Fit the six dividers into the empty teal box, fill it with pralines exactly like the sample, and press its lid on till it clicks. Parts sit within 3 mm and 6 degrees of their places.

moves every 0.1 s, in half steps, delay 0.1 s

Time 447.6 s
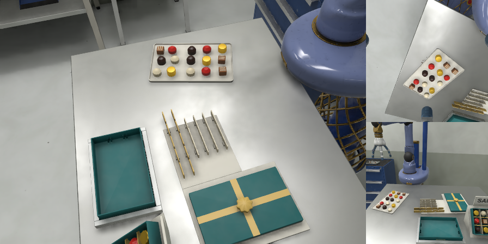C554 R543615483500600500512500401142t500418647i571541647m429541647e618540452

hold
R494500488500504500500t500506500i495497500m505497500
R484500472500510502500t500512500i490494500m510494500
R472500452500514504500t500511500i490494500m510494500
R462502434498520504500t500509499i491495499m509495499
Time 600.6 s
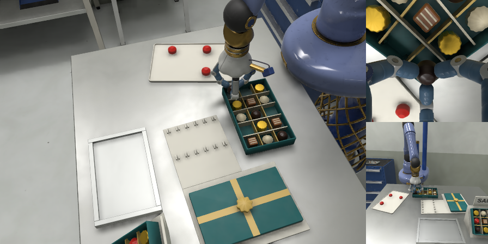C554 R527679404500600500412500452021t500481632i516509633m484509633e569552432

R500508500t500506497i491494494m509495494
R498516500t500502499i497498498m503498498
R498514500t500499500i501500500m499500500
R500508500t500499500i501501500m499501500
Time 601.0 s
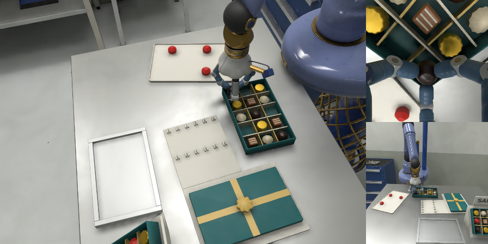C554 R527681404500600500412500452021t500481633i517509633m484509633e568553432

Rt500498500i502502500m498501500
R500498500t500496500i504503500m496503500
R500490500t500497500
R498484502
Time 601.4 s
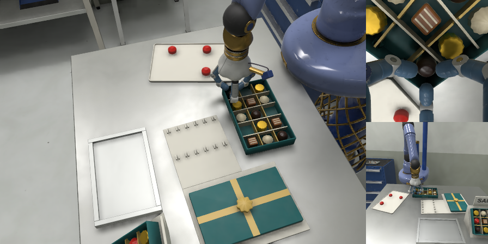C554 R527682404500600500412500452026t500478633i518510633m482509633e567554432

R494484510
R488488520
R476492536
R464494554
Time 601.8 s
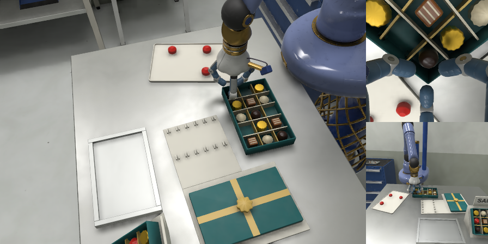C554 R526679406500600500412500452031t500477633i521512633m479511633e569552434

R454498568
R448500574
R454500568502498500500
R462500556
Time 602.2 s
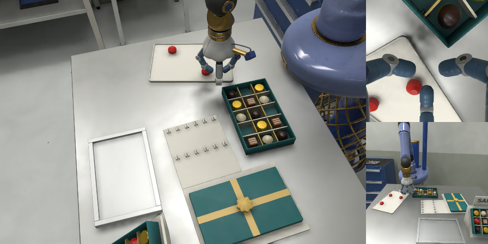C554 R516678419500600499412500452031t500477633i521512633m479512633e565553440

R472500540e486506524
R484502524
R492502512
R498500502
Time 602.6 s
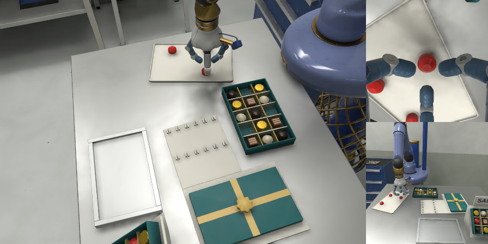C554 R510679428500600500412500452031t500477633i521512633m479512633e562555445

hold
hold
R498520498
R498540498
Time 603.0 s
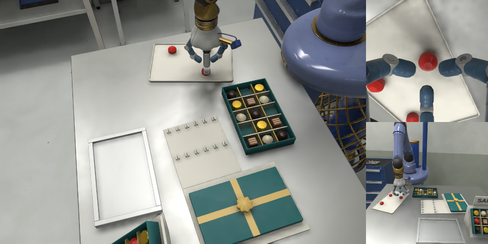C554 R509679429500600500412500452031t500477633i521512633m479512633e562555445

R498536498
R500520500
R502508500
hold
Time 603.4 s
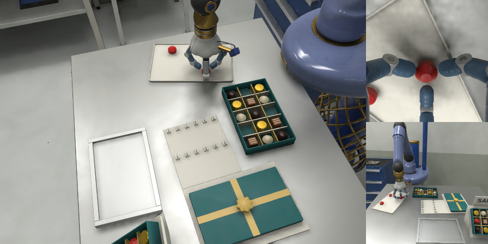C554 R509685428500600500413500452031t500477633i521512633m479512633e557558444

R500500500
hold
Rt500504500i497499499m503499499
Rt500506500i495498499m505497499
hold
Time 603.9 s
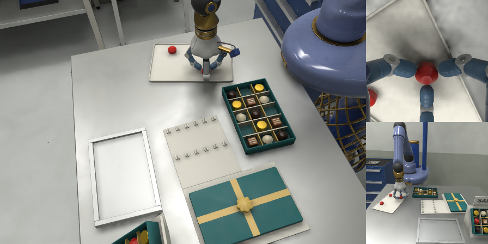C554 R509686428500600500412500452028t500479633i520511633m481511633e557558444

Rt500504500i496498500m504498500
Rt500499500i500499500m501500500
Rt500502498i495497497m505497497
Rt500505496i491495494m509495494
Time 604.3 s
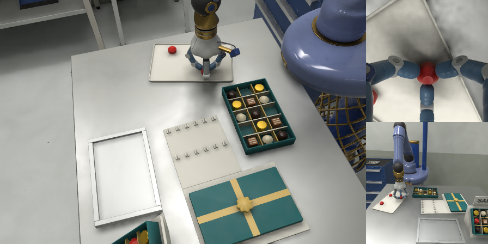C554 R509686428500600500412500452022t500481633i517510633m483510633e557558444

Rt500506496m509495494
R500498500t500505497i493496496m508496495
R500488500t500505496i492496495m508495494
R502476498t500506496i491495494m509495494
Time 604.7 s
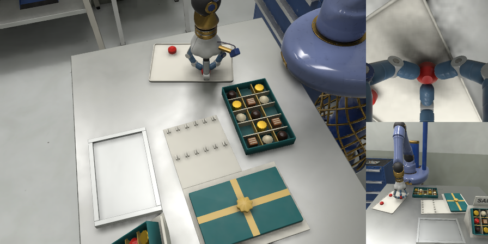C554 R509685428500600500412500452021t500482632i516509632m484509632e557558444

R508466492500492500500m510494494
R518466484500484500500t500507496i490495493m510494493
R536474468500476500500
R554484450500470500500
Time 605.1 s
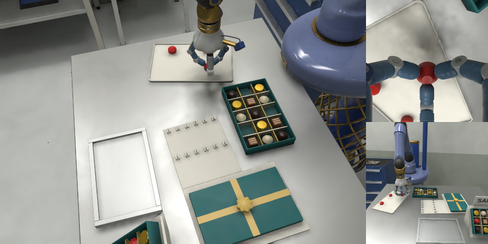C554 R512679426500600500417500445021t500482632i516509632m484509632e562555444

R568492434500466500500
R576498428500466498500
R580500424500466498500
R580500424500466498500
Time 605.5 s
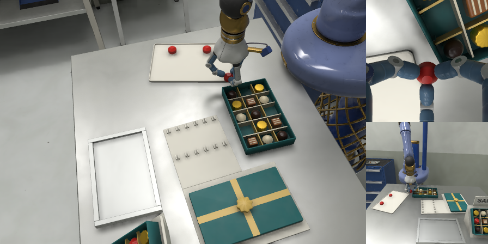C554 R527677411500600500433500426021t500482632i516509632m484509632e569551440

R580500426500466498500
R578500426498466498500
R568500434498466500500
R556500446500468500500
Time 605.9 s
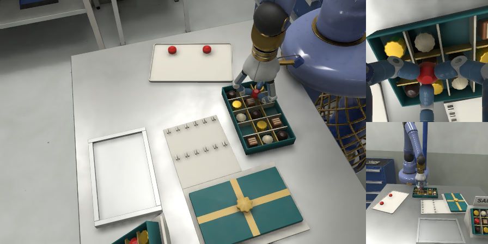C554 R544677395500600500454500411021t500482632i516509632m484509632e575549434

R540506462500474498500
R526512476498480498500
R512510488
R504502498500496500500
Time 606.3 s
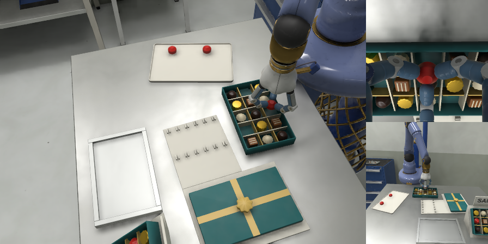C554 R552679388500600500471500404021t500482632i516509632m484509632e577549429

hold
Ri490494493m510493492
R498502500t500505496i492496495m508495494
R498514500t500502499i497498499m503498499
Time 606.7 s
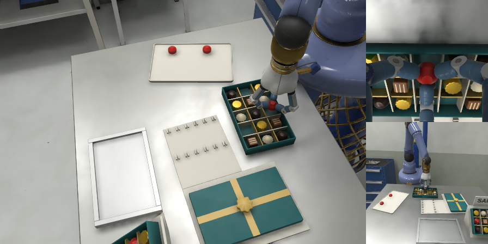C554 R552679388500600500472500404021t500482632i516509632m484509632e577549429

R498524500t500499500i501500500m500501500
R500520500i501501500m499501500
R500508500t500498500i502501500m498501500
R500502500t500496500i503502500m496502500
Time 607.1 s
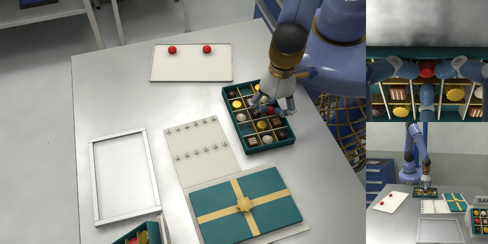C554 R552683388500600500472500404022t500481632i517509632m484509632e574551427

R500498500t500496500
R500490500i502502500
R500484502
R494482510500504500500i501501501
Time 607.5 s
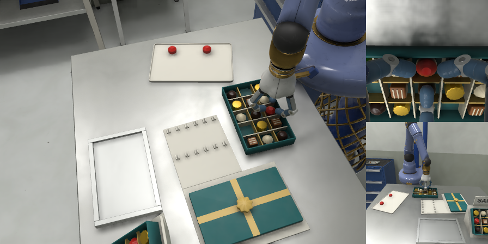C554 R552681388500600500472500404029t500477632i519511632m480511632e574551427

R486482522500508500500
R474486542500512498500
R464492558500516500500
R454498572500518500500
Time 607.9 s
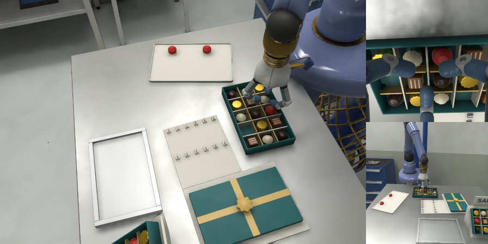C554 R548678395500600500465500406030t500477632i520512633m480511632e576549432

R448498580500516500500
R446498586500516500500
R448500586500516500500
R448500586502518500500
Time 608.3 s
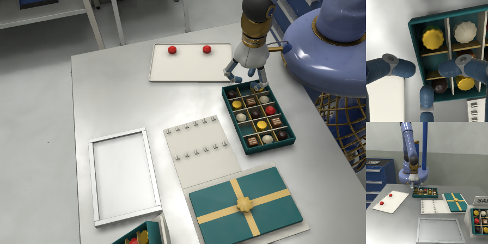C554 R537678412500600499454499411031t500477632i520512633m480511632e574548440

R446500586502518500500
R446500584502516502500
R448500586502516502500
R448498586502518500500
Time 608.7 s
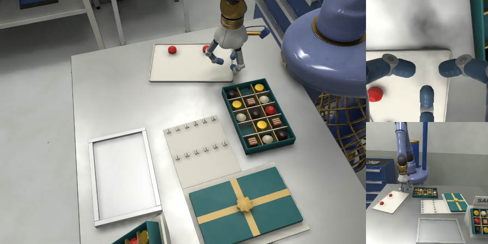C554 R525678430500600500443500418031t500477632i520512633m480511632e571549448

R448498584500518500500
R452500574500518502500
R462500562502516502500
R474502542502512500500
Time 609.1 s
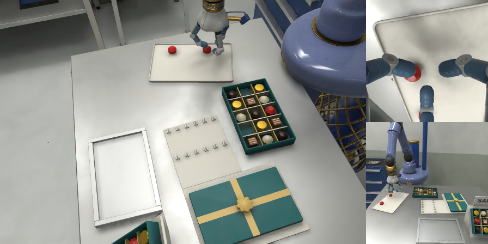C554 R514678448500600499432500427031t500477632i520512633m480511632e566552455

R484502526500510500500
R492502514
hold
hold
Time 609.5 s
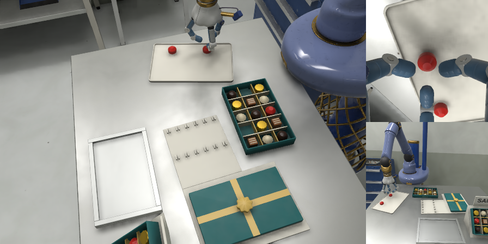C554 R511679453500600499428500431031t500477632i520512633m480511632e564554458

hold
R498520498
R498540498
R500536498502500500500
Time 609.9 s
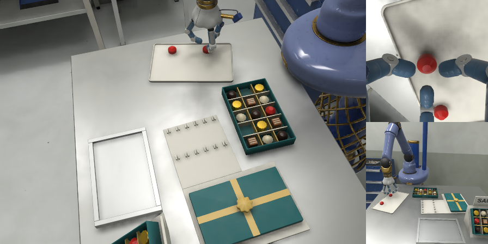C554 R511682452500600499428500431031t500477632i520512633m480511632e563554458

R500520500
R500508500
hold
hold
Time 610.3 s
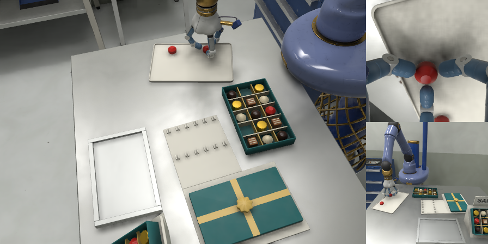C554 R511686452500600500428500431031t500477632i520512633m480511632e559557457

R502500500
Rt500503501i497498500m502499501
Rt500505501i496497500m504498501
Rt500505500i495497500m504498500
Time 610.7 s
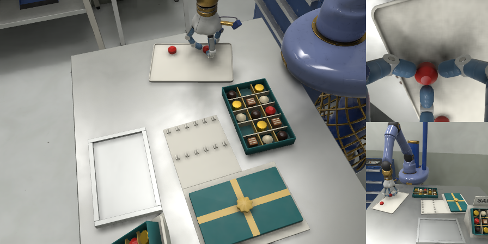C554 R511686452500600500428500431028t500478633i519511633m481511633e559557457

Rt500504500i495497500m505497500
Rt500499499i499499499m502499499
Rt500502497i495497496m506497496
Rt500506496i491495493m510495493
